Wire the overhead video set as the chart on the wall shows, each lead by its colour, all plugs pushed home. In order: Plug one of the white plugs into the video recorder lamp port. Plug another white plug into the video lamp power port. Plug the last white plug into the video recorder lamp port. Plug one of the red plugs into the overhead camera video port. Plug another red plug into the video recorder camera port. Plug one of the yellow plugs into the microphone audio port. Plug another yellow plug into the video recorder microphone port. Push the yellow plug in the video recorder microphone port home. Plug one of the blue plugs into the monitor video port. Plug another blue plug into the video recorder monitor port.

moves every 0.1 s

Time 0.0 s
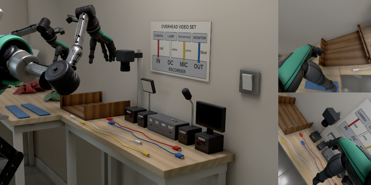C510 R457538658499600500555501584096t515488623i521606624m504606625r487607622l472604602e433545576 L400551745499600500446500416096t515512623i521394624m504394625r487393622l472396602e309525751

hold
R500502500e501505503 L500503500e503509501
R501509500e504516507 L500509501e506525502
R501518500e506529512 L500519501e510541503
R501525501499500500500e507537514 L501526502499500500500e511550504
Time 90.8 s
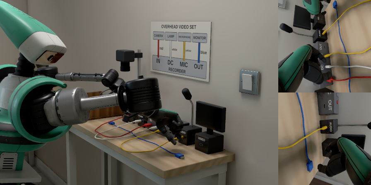C510 R533608598554575461555504583019t515523624i515571626m507543574r490540566l479539560e501548513 L501600656524587544414498551019t515477624i515430625m507457574r490460567l478461560e395560688

R500506496498511497500 Lr500500499
R501505497498511497500
R501505496498511497500
R500505496498511497500
R500505496499511497500
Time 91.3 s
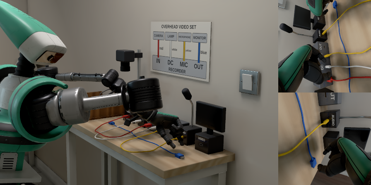C510 R534610596549571449570503571019t515523624i515571626m507543574r490540566l479539560e502549520 L501600656524587544414498551020t515478625i515430625m507457574r490460566l478461560e395560688

R501505497499511496500
R501505497498511496500
R501505496498511497500e500501517
R501505496499511497500
R501504497499510497500
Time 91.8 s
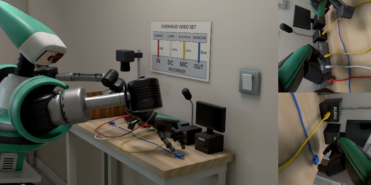C510 R534613594542567439583499556019t515523624i515571626m507543574r490540566l479539560e502551528 L501600656524587544414498551020t515478625i515430625m507457574r490460566l478461560e395560688

R500504497499508498500
hold
R500500499
hold
hold
R501506499499500499500
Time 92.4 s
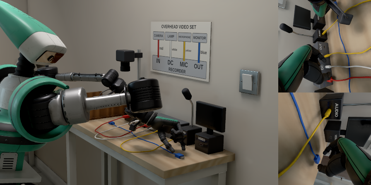C510 R534613593540566436585499552019t515523624i515571626m507543574r490540566l479539560e502552530 L501600656524587544414498551020t515478625i515430625m507457574r490460566l478461560e395560688

R501512498499499499500
R500514498
R500509499
R500505500
hold
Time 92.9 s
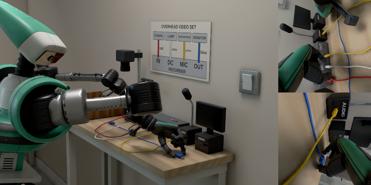C510 R534618593541565436585498553019t514523624i515571626m507543574r490540566l479539560e503554531 L501600656524587544414499551020t515478625i515430625m507457574r490460566l478461560e395560688

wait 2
Rt501506500i500493500
hold
Rt501506500i500493500
Rt502505500i501494499
Rt502505500
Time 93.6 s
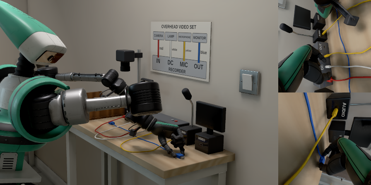C510 R534618593541565436585498553011t514528625i515565626m507543574r490540566l479539560e503554531 L501600656524587544414499551020t515478625i515430625m507457574r490460566l478461560e395560688

Rt502503499i501494498r500500499
Rt502507498i502491498m500500498r500500497l500500498
Rt502511497i502487497m500500497l501500497
R500500500t502511497i502488497m500500497r500500497
Rm500500497r500500497l501501497
